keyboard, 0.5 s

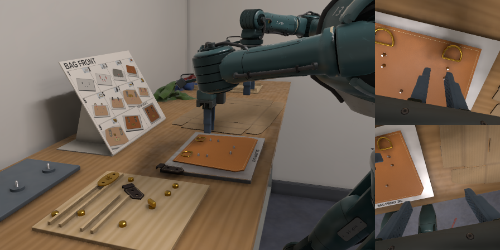R 195 204 1104, 0 100 0, 30 0 95, 92. L 63 302 998, 0 100 0, 31 0 95, 25. Base. Camera 371, 0 28 96, 100 1 0

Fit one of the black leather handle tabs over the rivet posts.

L> a62 r2 s102 e2 z15
